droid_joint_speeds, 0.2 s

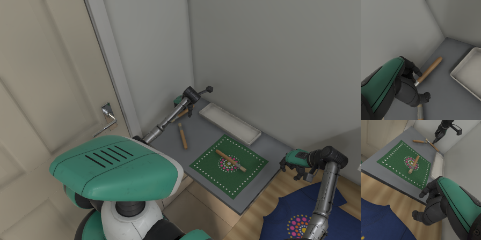R joints 80 36 -54 62 100 -86 -66, 612 -192 114, 0 3 -100, 7 100 3, 21, tips 15 22 125, 15 72 125, 6 44 74, -10 40 66, -21 39 59. L joints 57 20 -15 70 -11 -101 67, 640 385 61, -1 1 -100, -31 -95 0, 28, tips 15 -17 124, 15 -77 125, 6 -43 74, -10 -41 66, -22 -39 60. Torso joints 196. Base. Camera -55 -398 1090, 44 54 -72, 70 -71 -10

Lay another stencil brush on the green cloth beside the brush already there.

[0.00, 0.00, 0.00, 0.00, 0.00, 0.00, 0.00, 0.78, 0.000, 0.000, 0.000, 0.000, 0.000, 0.000, 0.000, 0.000, 0.000, 0.000, 0.000, 0.000, 0.000, 0.000, 0.000, 0.28, -0.09, 0.06, -0.56, -0.21, -0.04, 0.44, 0.70, 0.000, 0.000, 0.000, 0.000, 0.000, 0.000, 0.000, 0.000, 0.000, 0.000, 0.000, 0.000, 0.000, 0.000, 0.000, 0.000, 0.000, 0.000, 0.00]
